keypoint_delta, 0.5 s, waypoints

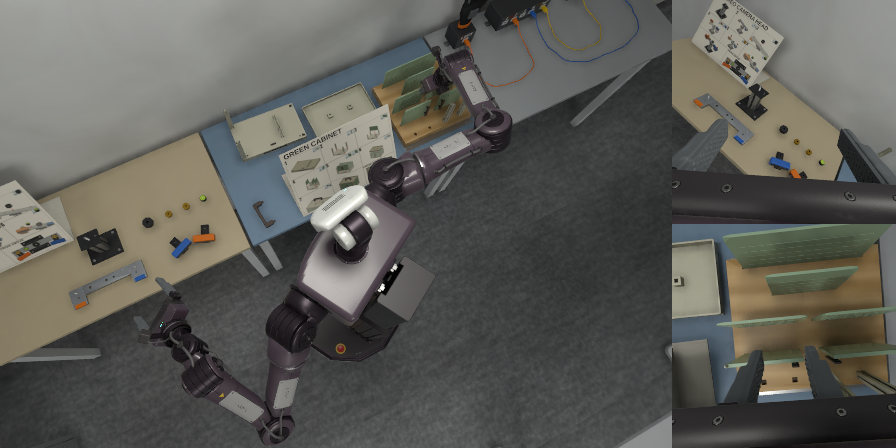R 357 1386 906, -15 94 30, 90 0 44, 40. L -466 1161 119, -69 42 60, 50 -33 80, 110. Base. Camera 2406, 2 96 27, 100 -2 0

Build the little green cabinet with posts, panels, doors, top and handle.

R594524480502501500505501495 L499501499502499501501498502 B500500500
